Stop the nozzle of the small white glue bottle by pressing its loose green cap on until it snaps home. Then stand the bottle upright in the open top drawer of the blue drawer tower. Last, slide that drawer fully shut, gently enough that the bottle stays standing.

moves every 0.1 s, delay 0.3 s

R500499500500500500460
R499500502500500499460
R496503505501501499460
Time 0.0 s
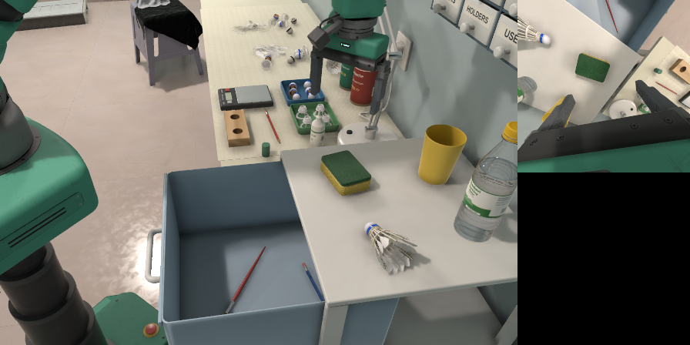C539 R538601423499600500420500560110e484508415

R490508511502503498486
R485515517504504497500
R479521525505505495500
R476526529506506494500
R472529532506507494500
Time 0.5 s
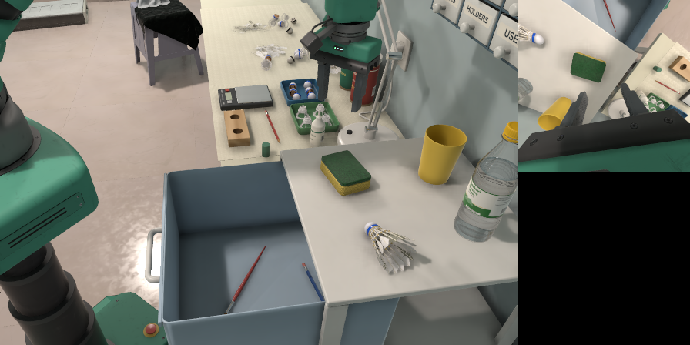C539 R536603425501600501421500561060e482508416

R472529533506507493500
R473529533506507493500
R473529533507507493500
R473529533507507494500
R472529534507506494500
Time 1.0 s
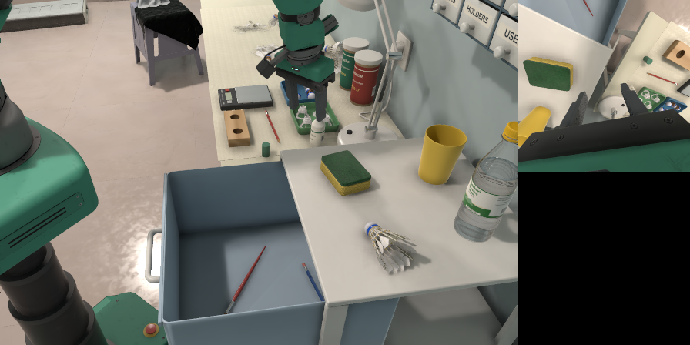C539 R522619443514598510429503571060e474509423

R472530534507507493500
R473528533507507493500
R474527531506506494500
R476525529506506494500
R480520524505505495500
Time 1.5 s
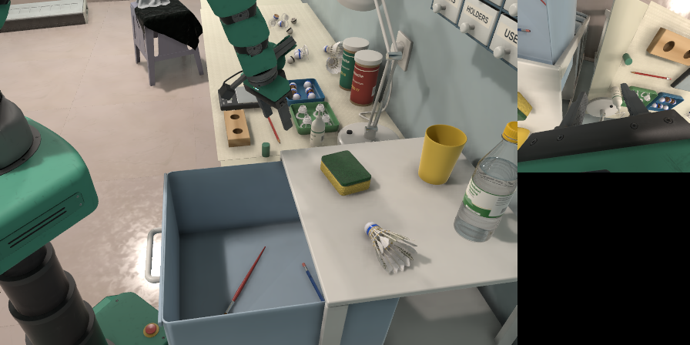C539 R508635461528594519440502580060e467517434

R485514516504503497500
R491509510502502498500
R495504506
R498501503501500499500
R499499501501500500500
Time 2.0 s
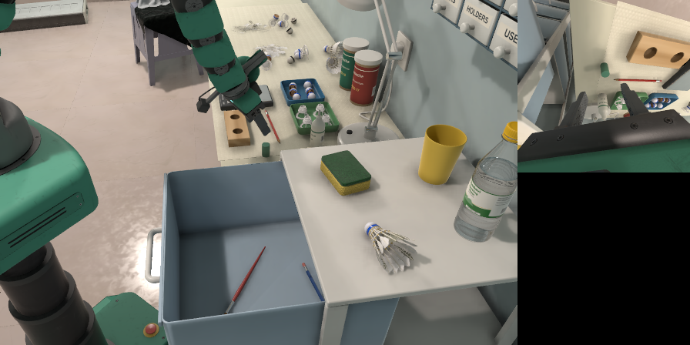C539 R498646473538590523447500585060e463528446

hold
hold
hold
hold
hold
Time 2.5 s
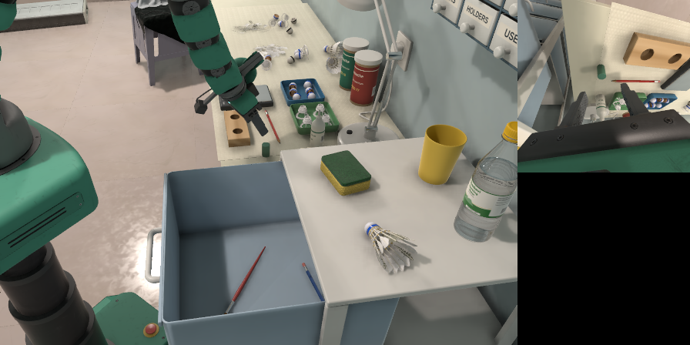C539 R497647475539589524448500585060e463529447

R500498499
hold
R500498499
hold
hold
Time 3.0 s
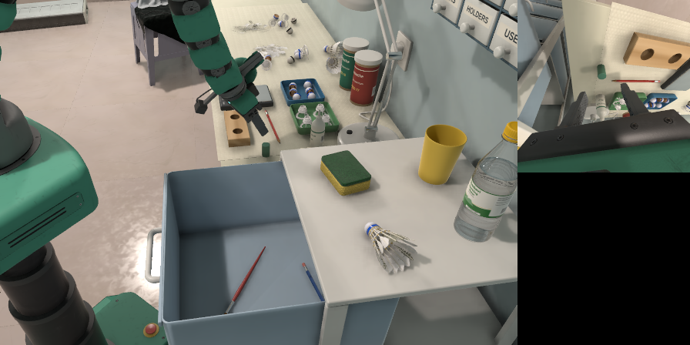C539 R497647474539589524448500585060e463529447

R501503501
R504510502
R508521504
R510528505
R508529504
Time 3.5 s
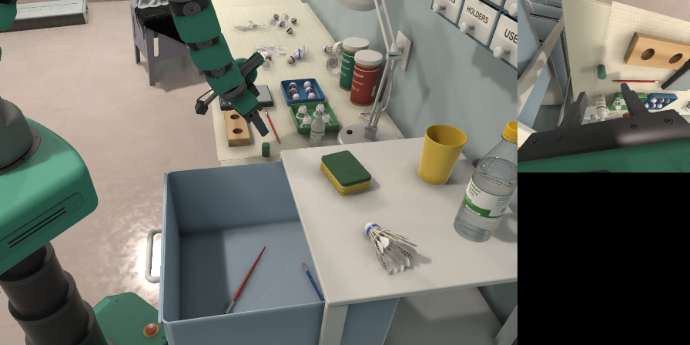C539 R498648475539589524448500585060e463530447

R507525504
R506520503
R505517502
R503513501
R502511501
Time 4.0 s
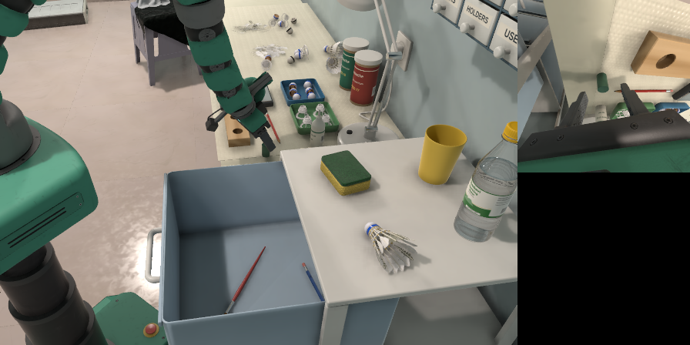C539 R503662477538589524448500585060e470543450

hold
R499501500
R499499499500500500460
R500499499500500500460
R500498500500500500460
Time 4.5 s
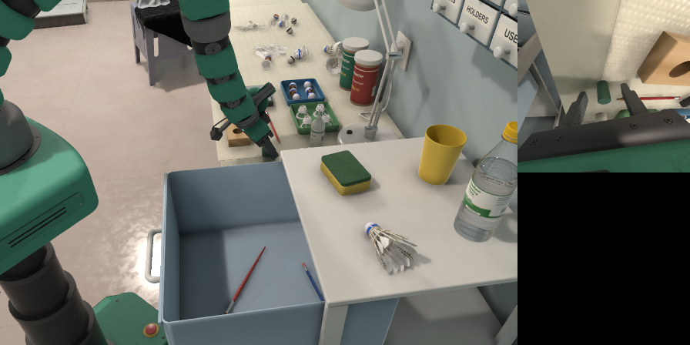C539 R504668478539589524448500585060e473550451

R499498500500500500460
R499499500500500500479
hold
hold
hold
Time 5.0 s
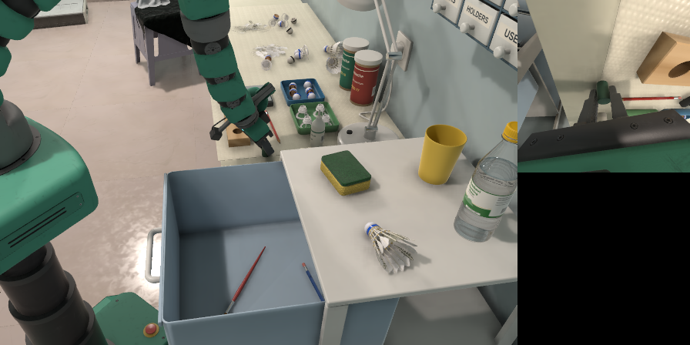C539 R504668478539589524448500585021e472550451

R500494500
R501488500
R503477500500501500500
R505468501
R510459503500501500500
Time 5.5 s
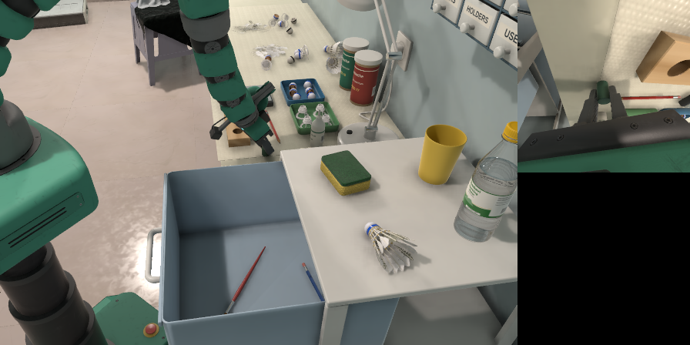C539 R504667478539589524448500585021e472549451

R516455504
R524456507500502500500
R532460510
R540469513
R544478513500501500500
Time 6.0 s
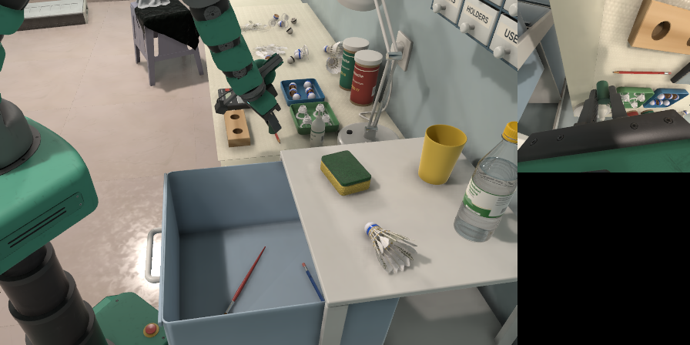C539 R510648479539589523449500586021e468534451

R543486513501502499500
R538491512
R528496508
R520498506
R512498503
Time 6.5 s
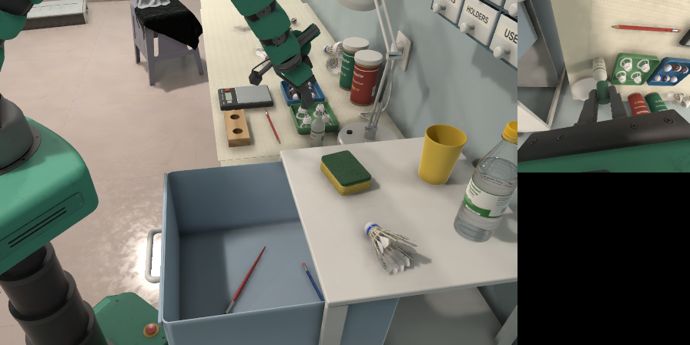C539 R531636486539589522452500588021e471528456

R506499501500501500500
R503499499
hold
hold
R499499500
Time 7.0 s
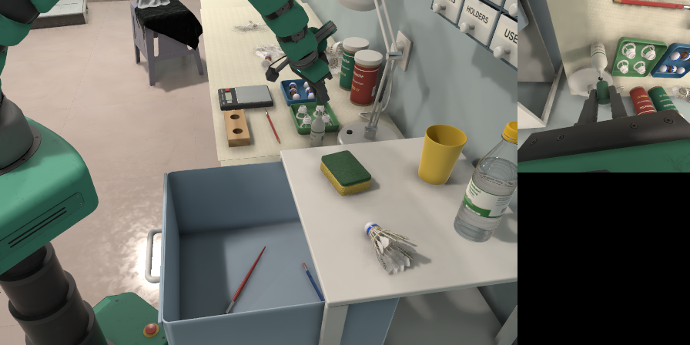C539 R539636488540589522453500588021e475532457

hold
hold
R499503500
R499508500
R500513500
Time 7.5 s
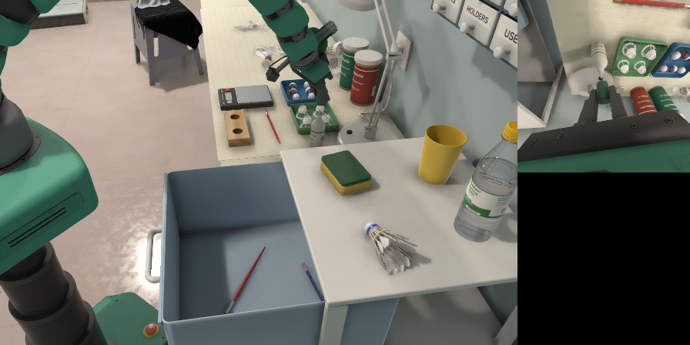C539 R539636489540589522453500588021e476532457

R500515500
R499515500
R499513500
R499511499
R500509499
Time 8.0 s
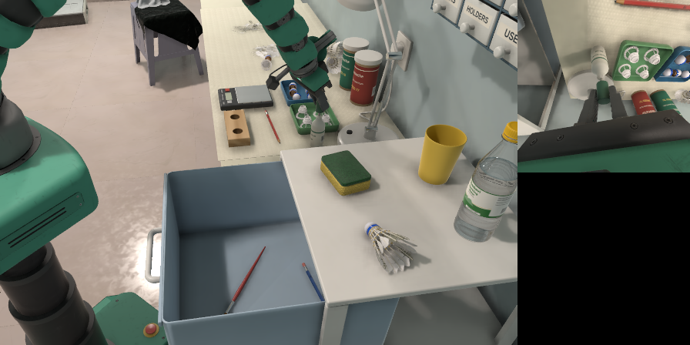C539 R539641489540589521453500588021e477536458

R500510500
R501514500
R501517500
R501500500500500500500
R501500501
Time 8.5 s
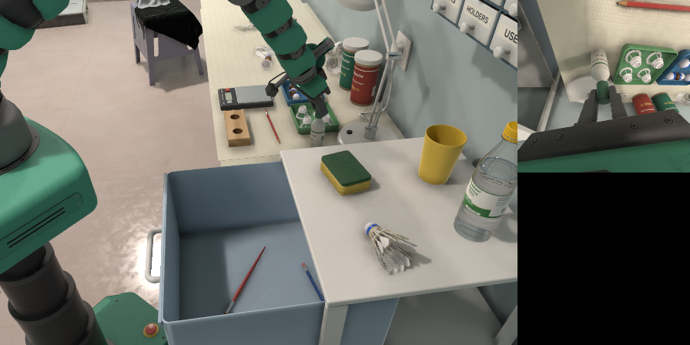C539 R539645489541589522453500588021e478540458

hold
hold
hold
hold
R500499499
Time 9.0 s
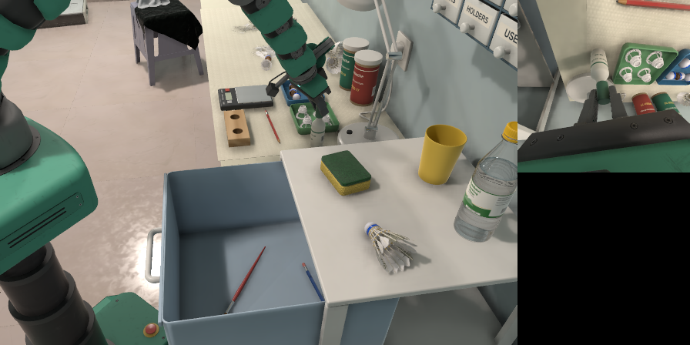C539 R539645489541589522453500588021e478540458

R500498499
hold
R500497499
hold
R500497499
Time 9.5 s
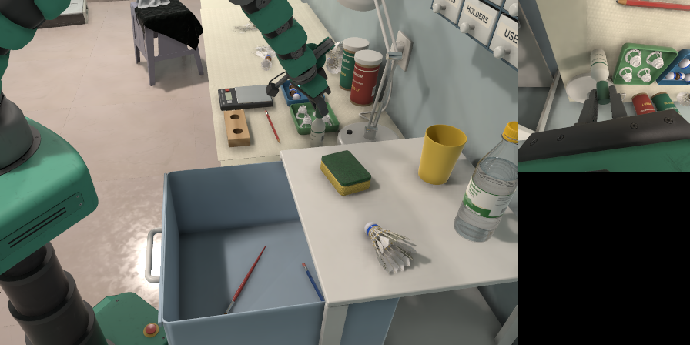C539 R539645489541589522452500588021e478540458

hold
hold
R499499499
hold
hold
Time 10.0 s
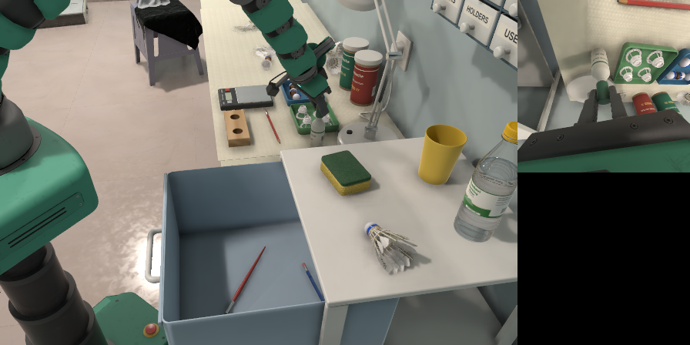C539 R539645489541589522453500588021e478539458

hold
R499498499
R499500499
R499501499
R500503499
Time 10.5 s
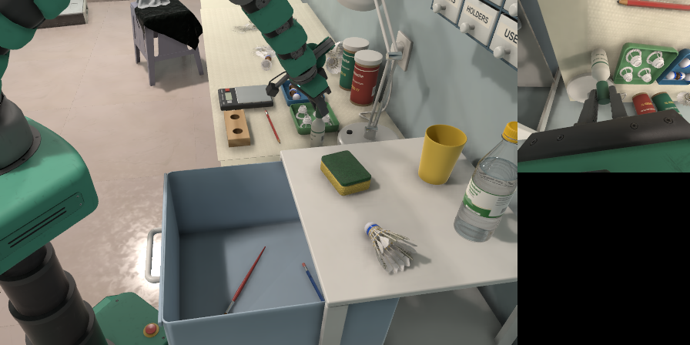C539 R539645489541589522453500588021e478539458

R499504500
hold
hold
hold
R500498499
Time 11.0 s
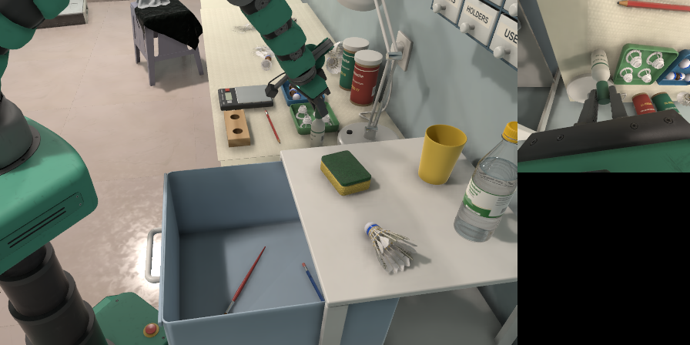C539 R539646489541589522453500588021e478540458

R500499500
R500502499
R500506499
R501508500
R501511500
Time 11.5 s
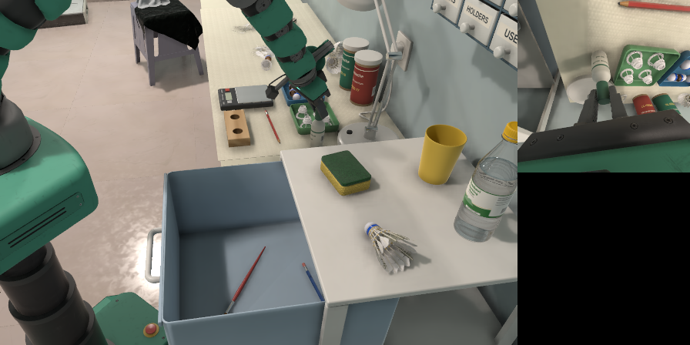C539 R539647489541589522453500588021e478540458

R501511500
R501510500
R500506499
R500500499
R500490499
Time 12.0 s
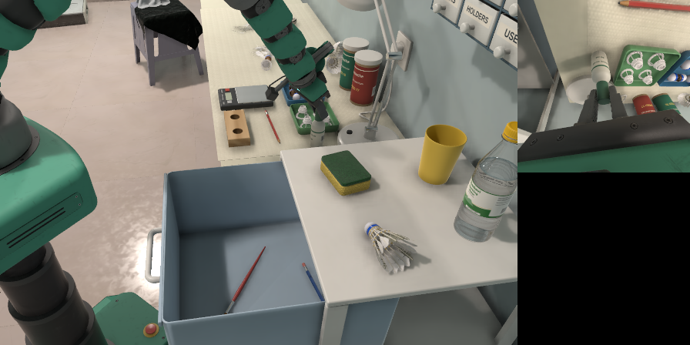C539 R539647489541588522453500588021e479541458

R500480499
R499477499
R499483499
R499492499
hold
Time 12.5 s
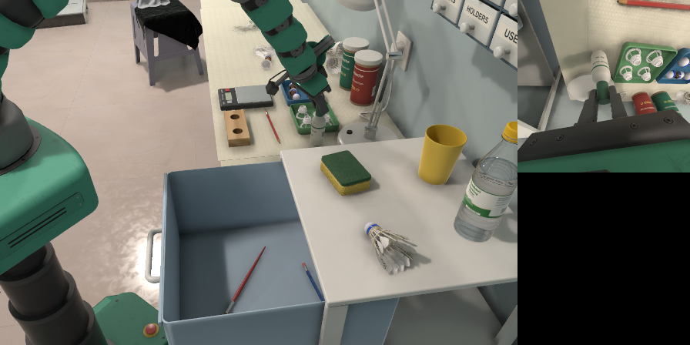C539 R539644488541589522453501588021e478538458

hold
hold
R499493498500501500500
R498485496
R497473492500503500500
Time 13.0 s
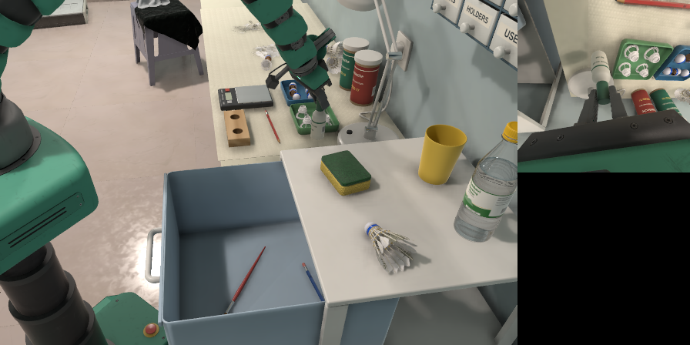C539 R539640488541589522453500588021e476535457

R496464487500505500500
R494455480500506500500
R491452473500506500500
R489454465500506500500
R486461457499507500500
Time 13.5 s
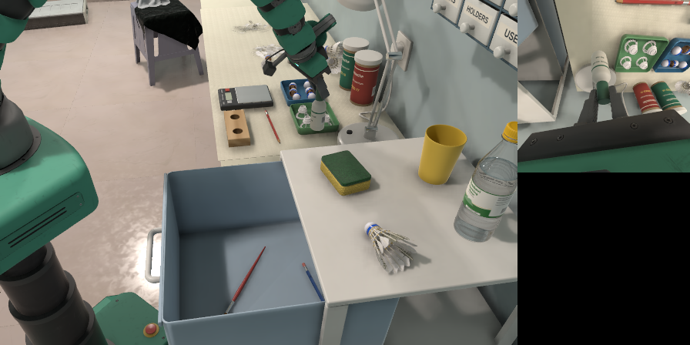C539 R538628484542589520457500591021e473527455

R486471452499507500500
R484480448499507500500
R483488445500507500500
R482493444499507500500
R483496443499507500500
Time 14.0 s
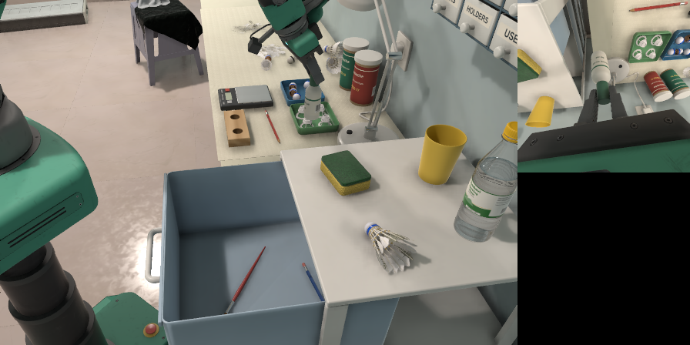C539 R530609463544588515468500595021e462508443

R482498444499507501500
R482499444499507500500
R481499444499508500500
R482499443499508500500
R483498443499507501500
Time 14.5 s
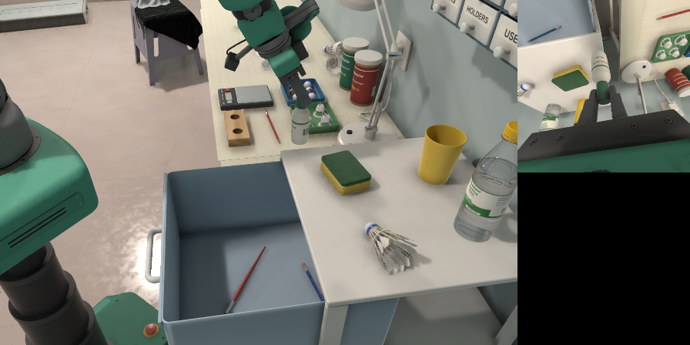C539 R522607437546588510479500598021e456500424

R482498443499507500500
R482500443500507500500
R482510446500507500500
R484521450499507500500
R489535463499507500500
